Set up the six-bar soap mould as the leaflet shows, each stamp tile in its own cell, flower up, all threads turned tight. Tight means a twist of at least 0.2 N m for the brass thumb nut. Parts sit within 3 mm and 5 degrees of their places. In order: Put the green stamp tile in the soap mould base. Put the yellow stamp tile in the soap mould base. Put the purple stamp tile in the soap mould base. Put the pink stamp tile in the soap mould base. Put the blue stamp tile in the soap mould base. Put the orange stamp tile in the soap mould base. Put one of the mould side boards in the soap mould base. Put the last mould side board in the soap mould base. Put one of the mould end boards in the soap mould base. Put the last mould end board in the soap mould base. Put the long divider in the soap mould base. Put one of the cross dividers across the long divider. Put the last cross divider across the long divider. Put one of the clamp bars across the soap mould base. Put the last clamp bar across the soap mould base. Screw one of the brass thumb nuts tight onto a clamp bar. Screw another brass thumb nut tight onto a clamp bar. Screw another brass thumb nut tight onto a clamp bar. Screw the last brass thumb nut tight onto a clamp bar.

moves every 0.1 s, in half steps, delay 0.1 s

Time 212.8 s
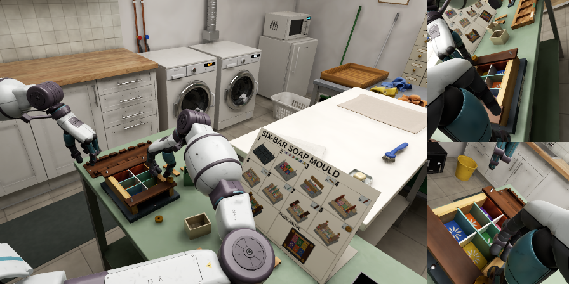C531 R465656456499600500410500544018t520543651i534581654m509581654e524631346 L394647456500600500403500523015t522467653i523418655m509446593e258612466

R525500486t498491502
R516502477t500490502
R502502472t503490502
R490500469t506492502
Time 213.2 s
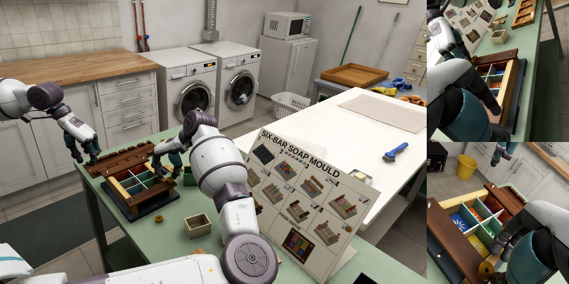C531 R468656453500600500410500544026t514535652i534581654m509581654e525632344 L394647456500600500403500523015t522467653i523418655m509446593e258612466

R480500469t510496501
R472500472t511502500
R467500490t510508499
R467500508t506510499
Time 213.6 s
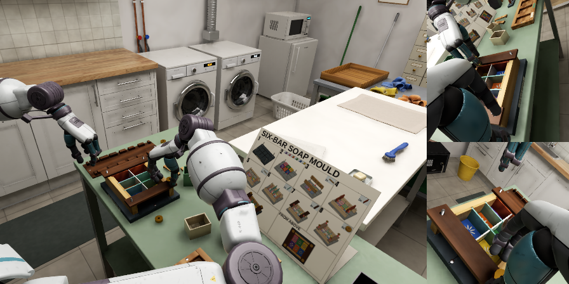C531 R464656447500600500410500544036t524525654i534581654m509581654e526632340 L394647455500600500403500523015t522467653i523418655m509446593e258612466

R478500525t502510499e492494526
R494500534t499510499e492492526
R512500537t495507499
R528502534t493502500
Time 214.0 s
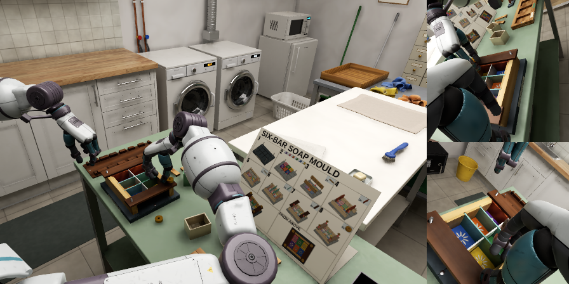C531 R461656453499600500410500544021t531539652i534581654m509581654e524631345 L394647456500600500403500523015t522467653i523418655m509446593e258612466

R535502518t491497501
R534504500t490492502
R529504486t492488502
R520504477t495485503
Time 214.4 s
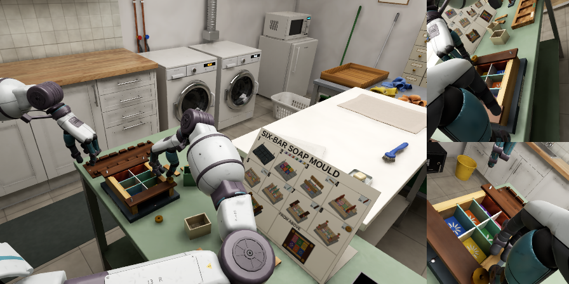C531 R467656455499600500410500544017t520544650i534581654m509581654e524632346 L394647456500600500403500523015t522467653i523418655m509446593e258612466

R504502472t499486502
R490500467t504489502
R478500469t507495501e508496476
R474500474t510501501e505494482
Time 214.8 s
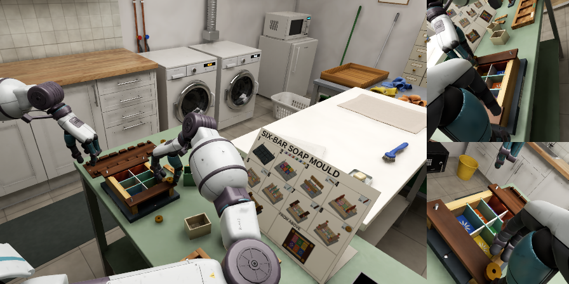C531 R467657449500600500410500544036t513524653i534581654m509581654e525633341 L394647456500600500403500523015t522467653i523418655m509446593e258612466

R469500490t510507500
R467500508t507510499
R476502525t503512499
R492500536t499512498
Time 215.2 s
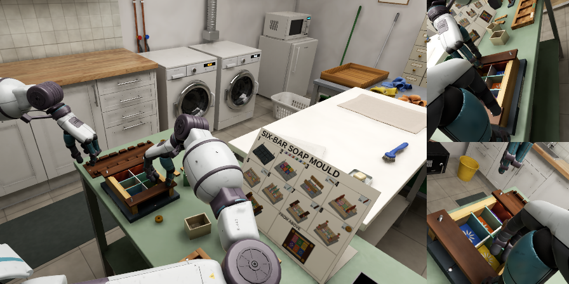C531 R461657449500600500410500544034t529527654i534581654m509581654e525632342 L394647455500600500403500523015t522467653i523418655m509446593e258611466

R512500539t495510498
R528502536t493506499
R535502518t490499501
R534504498t490494502e505496486
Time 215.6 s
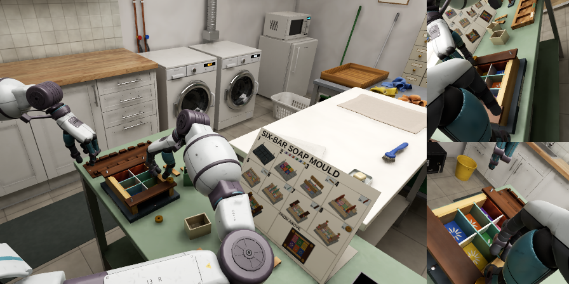C531 R464656455499600500410500544018t527543650i534581654m509581654e523632347 L393647456500600500403500523015t522467653i523418655m509446593e258611466

R529504484t491490502
R518502477t495487503
R502502472t500487502
R490502469t505489502
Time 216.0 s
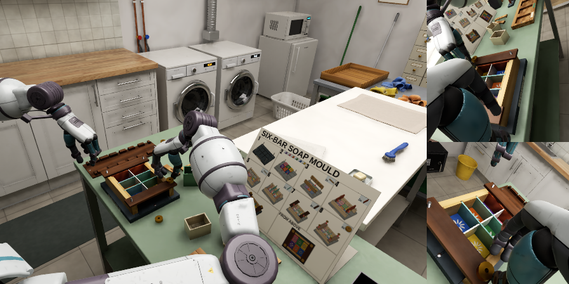C531 R468657452500600500410500544027t512534652i534581654m509581654e525632342 L394647456500600500403500523015t522467653i523418655m509446593e258611466

R480500469t508494501
R474500474t511500501
R467500490t511506500
R465500508t508510499
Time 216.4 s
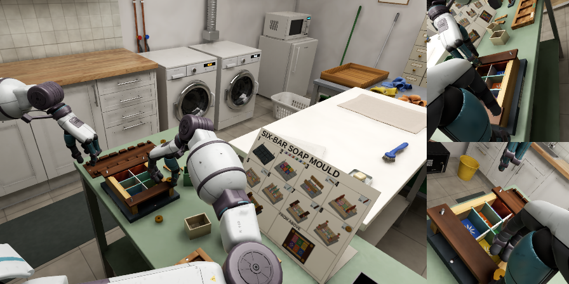C531 R465657447500600500410500544039t519522654i534581654m509581654e526632339 L394647455500600500403500523015t522467653i523418655m509446593e258611466

R476500525t505513499e492494528
R494500534t500513499e492492528
R512500537t496511499
R528500536t493506499
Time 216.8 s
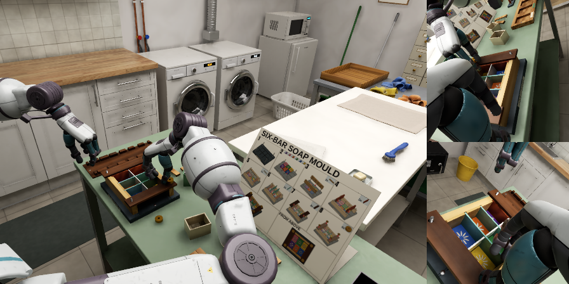C531 R461657453499600499410500545022t532539652i534581654m509581654e524632345 L394647456500600500403500523015t522467653i523418655m509446593e258612466

R535502518t491499500
R534504500t490494501
R529502486t491489502
R520502477t494486503
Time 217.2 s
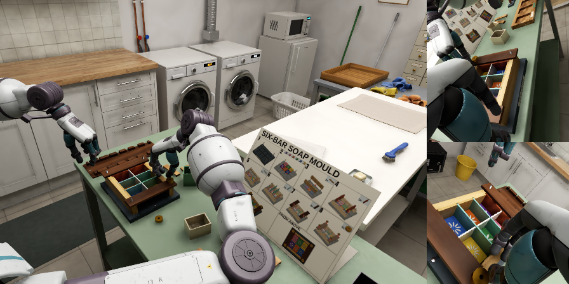C531 R467657455499600500410500544015t521546650i534581654m509581654e524632346 L394647456500600500403500523015t522467653i523418655m509446593e258612466

R514502473t498485503
R510502473t503487502
R508500476t506492501
R507500482t505498500e505496482
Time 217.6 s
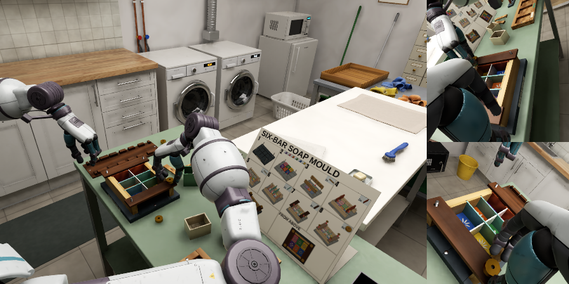C531 R470657450500600500410500544032t517529653i534581654m509581654e525633341 L394647456500600500403500523015t522467653i523418655m509446593e258612466

R507500492t504504500i500501500m500502500e505492486
R502500498t502505500i500502500e502494494
hold
hold
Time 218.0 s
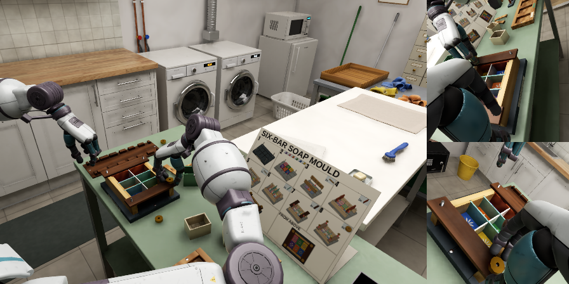C531 R471657448499600500410500544031t521531653i534583654m509583654e526632338 L394647456500600500403500523015t522467653i523418655m509446593e258612466

R486500505
R474500506
R470500496
R469500486t501506499
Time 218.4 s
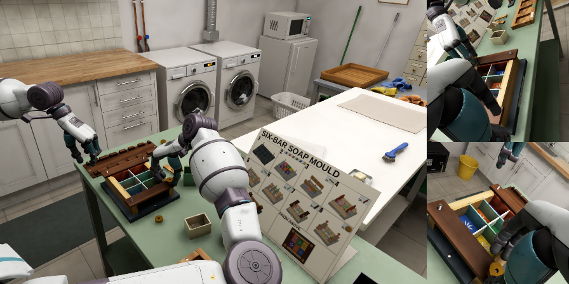C531 R467657448500600500410500544038t520525654i534583654m509583654e526632339 L394647456500600500403500523015t522467653i523418655m509446593e258612466

R466500494t502510499
R465500508t501512499
R476500527t500514498
R494502538t497511498
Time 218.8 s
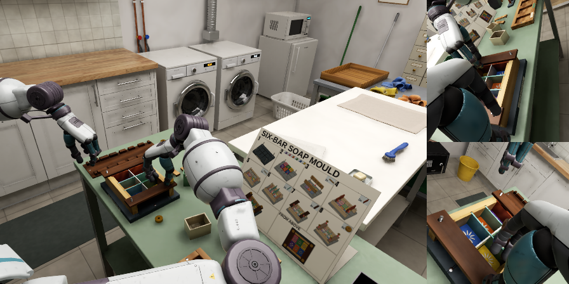C531 R461657448500600500410500544032t525530654i534583654m509583654e526632340 L394647455500600500403500523015t522467653i523418655m509446593e258612466

R514502539t494508498
R528500534t492502499e493496522
R533500516t494497501e500494500
R530500498t496493501i500501500m500502500
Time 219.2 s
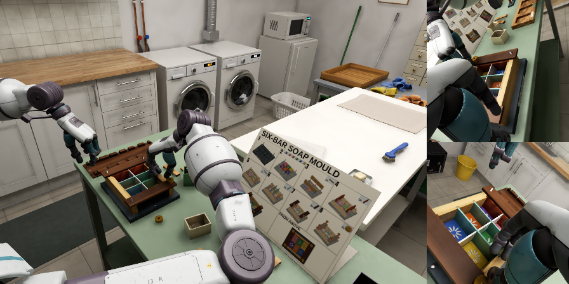C531 R465657456499600499410500544022t520541651i534583654m509583654e524632346 L394647456500600500403500523015t522467653i523418655m509446593e258612466

R523500485t500487502i500505500m500505500
R513500481t502485501i500506500m500506500
R503502482t505484501
R495500486t507488501
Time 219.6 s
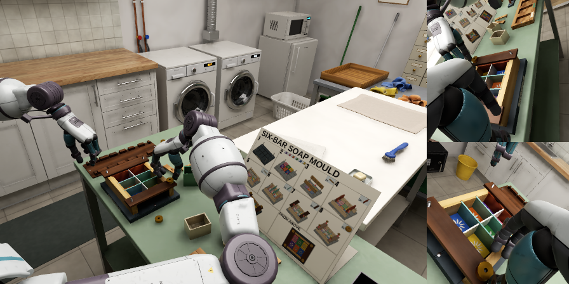C531 R469657453500600500410500544039t517529653i534588654m509588654e525632344 L394647456500600500403500523015t522467653i523418655m509446593e258612466

R487500479
R478500471t503498500
R468500474t502502500
R465498482t501504500
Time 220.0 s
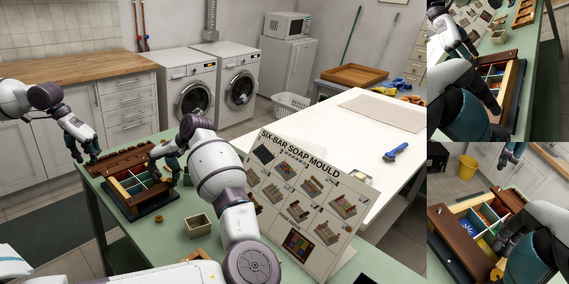C531 R465657448500600500410500544049t523519653i534589654m509589654e526632340 L394647456500600500403500523015t522467653i523418655m509446593e258612466

R499500484t500505500e505496484
R541500489t499505500e508496472
R557500520t498504500e500498500
R547500553e490498537
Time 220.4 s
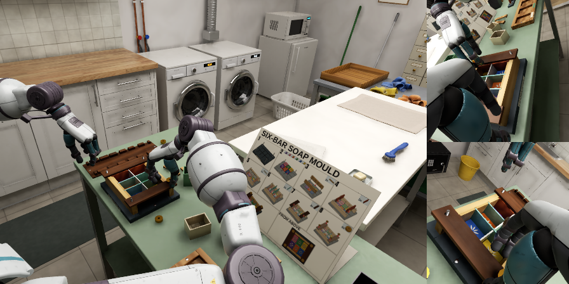C531 R468656445500600500410500544044t523525653i534589654m509589654e527632337 L394647456500600500403500523015t522467653i523418655m509446593e258612466

R504502560e485498553
R469502546e485500547
R474500506e497496510
R494498470e508500476
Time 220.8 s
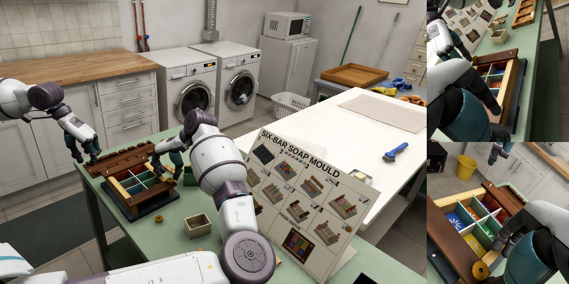C531 R467657456499600499410500544042t521527653i534589654m509589654e524632346 L394647456500600500403500523015t522467653i523418655m509446593e258612466

R497498456e513502461
R485498459t506500500
R464500470t509502500
R459498481t508506500
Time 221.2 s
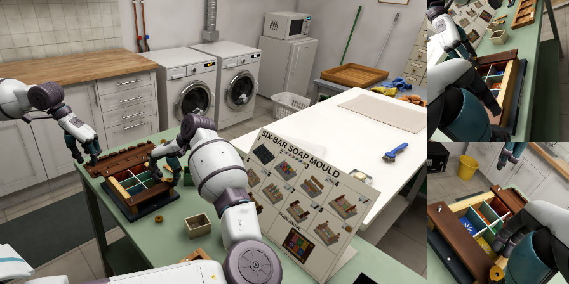C531 R466657448500600500410500544048t519521653i534589654m509589654e526632340 L394647456500600500403500523015t522467653i523418655m509446593e258612466

R495500484t504508499
R539500484t500501500i500499500m500499500
R550502503t498497500i500496500m500496500
R537502522t497496500e497496510
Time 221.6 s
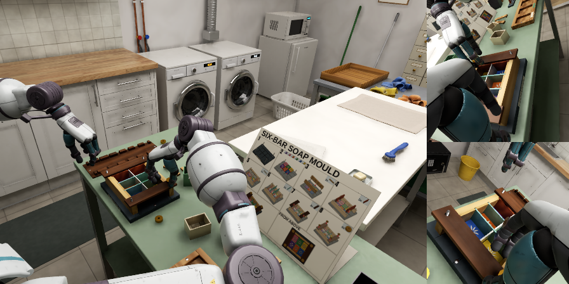C531 R467656445500600500410500544042t524527653i534589654m509589654e527632337 L394647456500600500403500523015t522467653i523418655m509446593e258612466

R515502521i500496500m500496500
Rt499504500i500499500m500499500
Rt500514498i499496499m500496499
Rt500503500i500498500m500498500
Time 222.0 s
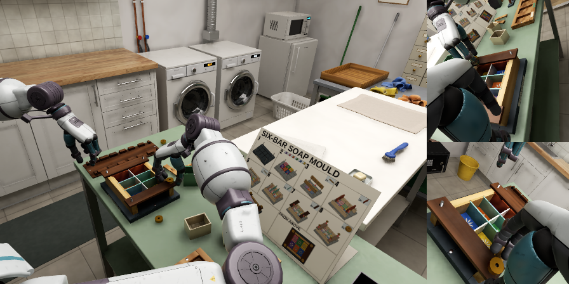C531 R470657448499600500410500544039t522526653i534585654m509585654e526632338 L394647456500600500403500523015t522467653i523418655m509446593e258612466

R502500500t500502500
Rt500499500i500501500
Rt501511498i499496499m500495499
R502500502t500500501i500500501m500500501
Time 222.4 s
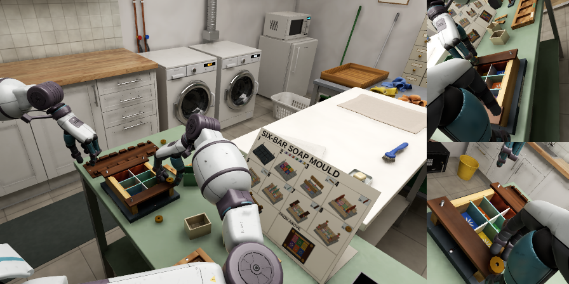C531 R471657448500600500410500544032t522531652i533583654m509583654e526632338 L394647456500600500403500523015t522467653i523418655m509446593e258612466

Rt500498501i500502501m500501501
R500500500t500504500i500499500m500498500
Rt499500500i500501500m500501500
hold
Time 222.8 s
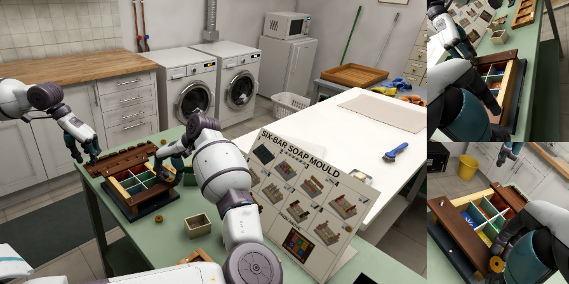C531 R471657448500600500410500544026t522535653i533582654m509581654e526632338 L394647456500600500403500523015t522467653i523418655m509446593e258612466

R500500500500502500500t500498500i501497500m500497500
R500500500500508500500t500499500i500495500m500495500
R500500500500510500500i500495500m500495500
Ri500495500m500495500
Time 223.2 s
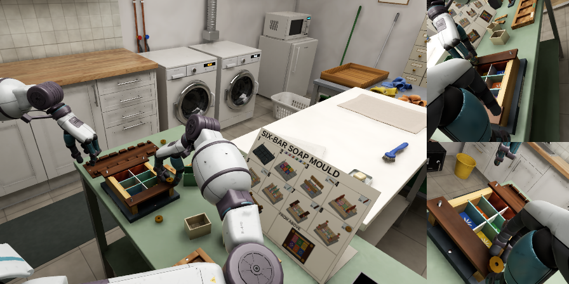C531 R471657448500600500412500548024t521533653i533579655m509577655e526632337 L394647456500600500403500523015t522467653i523418655m509446593e258612466

Ri500495500m500495500
Ri500499500m500495500
R500500500500506500500t500503500i500498499m500499499
R500500498500518500500t501512498i499495498m499496497
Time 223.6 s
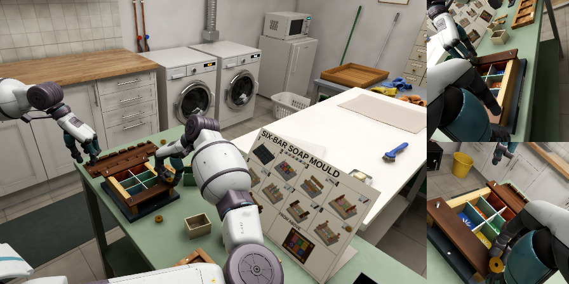C531 R471657449500600500413500550021t521533653i534576655m509574655e527632337 L394647456500600500403500523015t522467653i523418655m509446593e258612466

R502500498502530500500t502521494i498490496m499491495
R500500498502538500500t503526491i498487495m499488494
R500500500500542500500t503523492e508484466
R500498500500542500500t504521494i498488497m499488495
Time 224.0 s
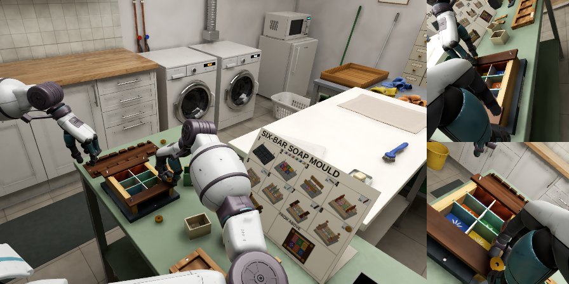C531 R471657448500600500427500568016t519538652i534575654m509574654e528631332 L394647456500600500403500523015t522467653i523418655m509446593e258612466

R500498500502542500500t505522493i498488496m499487495
R500498500502544500500t506521493m499488495
R500498500500544500500t506519495i498490497m500489496
R500500500500542500500t506518495i498491497m500491496e503482484
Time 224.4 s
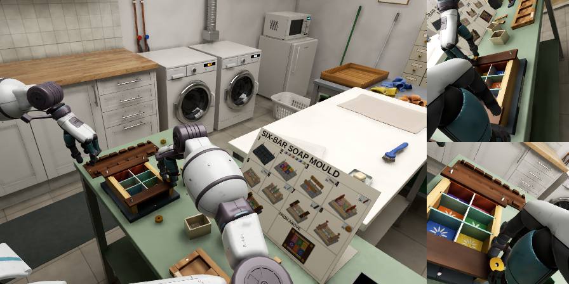C531 R471657448499600500456500590015t518538652i535573654m508573654e529627326 L394647456500600500403500523015t522467653i523418655m509446593e258612466

R500500500502542500500t507521494i497490497m500490496
R500498500502544498500t507524493i497488496m499489495
R500500500500544498500t508525492m499488495
R498500500500542500500i497487495
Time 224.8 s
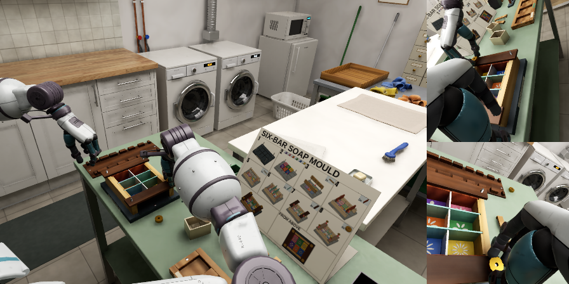C531 R471657448500600500483500599015t518538652i534574654m509573654e529625324 L394647456500600500403500523015t522467653i523418655m509446593e258612466

R500500500500542500500
R500500502500544500500e497484516
R500500502500544498500t510524492
R500500500500544498500
